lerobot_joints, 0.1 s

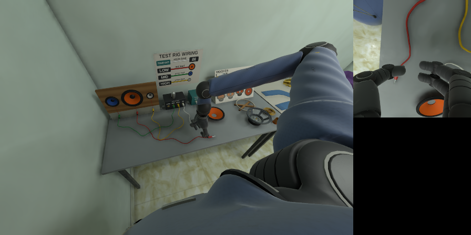R joints 97 65 -120 132 -74 -20 154, 515 -401 65, 6 -11 -99, 100 3 6, 28, tips 0 -26 159, 15 25 160, -15 24 160. Torso joints 754. Base. Head -25 48. Camera 127 -41 768, 61 -28 -74, -42 -91 0
{"j1.pos": 97.2, "j2.pos": 64.5, "j3.pos": -120.4, "j4.pos": 131.9, "j5.pos": -74.1, "j6.pos": -19.6, "j7.pos": 153.7, "grip.pos": 18, "thumb_x.pos": 0.0, "thumb_y.pos": -25.9, "thumb_z.pos": 158.6, "index_x.pos": 15.2, "index_y.pos": 24.6, "index_z.pos": 159.8, "middle_x.pos": -15.2, "middle_y.pos": 24.3, "middle_z.pos": 159.9, "t1.pos": 754.1, "forward.pos": 0.0, "left.pos": 0.0, "turn_left.pos": 0.0, "pan.pos": -24.7, "tilt.pos": 47.6}

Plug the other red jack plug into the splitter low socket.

{"j1.pos": 95.7, "j2.pos": 69.3, "j3.pos": -120.9, "j4.pos": 131.9, "j5.pos": -74.3, "j6.pos": -21.3, "j7.pos": 155.6, "grip.pos": 18, "thumb_x.pos": 0.0, "thumb_y.pos": -25.8, "thumb_z.pos": 158.7, "index_x.pos": 15.2, "index_y.pos": 24.4, "index_z.pos": 159.7, "middle_x.pos": -15.2, "middle_y.pos": 24.2, "middle_z.pos": 159.9, "t1.pos": 756.7, "forward.pos": 0.0, "left.pos": 0.0, "turn_left.pos": 0.0, "pan.pos": -24.6, "tilt.pos": 47.6}
